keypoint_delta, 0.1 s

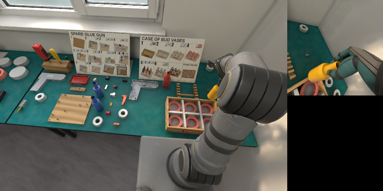R 408 536 416, 0 100 1, 94 -1 35, 17, tips 13 23 104, 18 52 105, 4 53 105. Base. Head 4 57. Camera 770, 0 84 54, 100 0 0

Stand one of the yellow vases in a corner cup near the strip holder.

R485513452513500504486500493t501517495i499490496m500494498 B500500500
